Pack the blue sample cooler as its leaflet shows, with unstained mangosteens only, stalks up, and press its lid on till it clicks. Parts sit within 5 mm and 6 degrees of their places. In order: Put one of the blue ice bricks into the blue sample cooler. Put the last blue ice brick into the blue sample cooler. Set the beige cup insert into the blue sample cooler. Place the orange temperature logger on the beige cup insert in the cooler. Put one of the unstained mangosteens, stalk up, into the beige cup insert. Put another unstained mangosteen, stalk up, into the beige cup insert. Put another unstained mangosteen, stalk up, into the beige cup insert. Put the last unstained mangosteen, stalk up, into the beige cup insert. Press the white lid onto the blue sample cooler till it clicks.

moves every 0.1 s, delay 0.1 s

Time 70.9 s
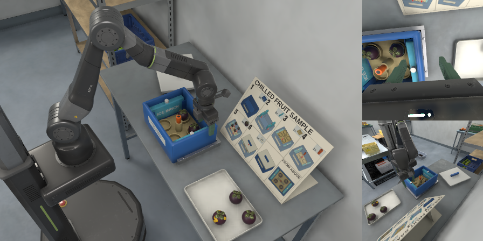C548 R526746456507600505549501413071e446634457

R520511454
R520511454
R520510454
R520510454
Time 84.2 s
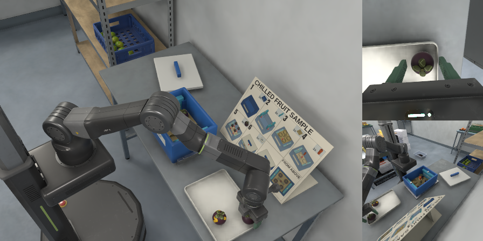C548 R562778379508600504549500413071e484680418

hold
hold
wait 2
R498499501500500500495
hold
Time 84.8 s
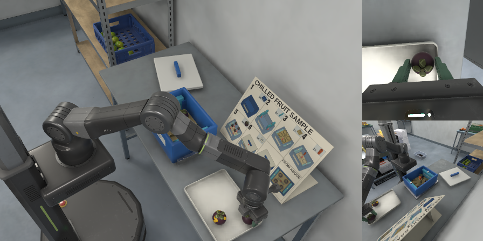C548 R562778379508600504549500413053e484680418

hold
R499499500
R499498500
R499493500
R499486500
R498476500
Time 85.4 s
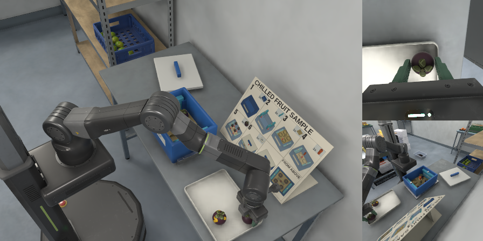C548 R562777379507600505549500413053e484680418

R498467502
R495458505
R492454509
R488456515
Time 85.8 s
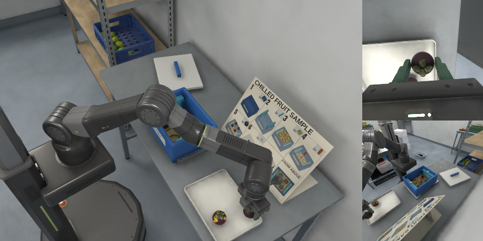C548 R562764380508600504549500413053e480673419

R484463520
R480470526
R475475530
R471482535
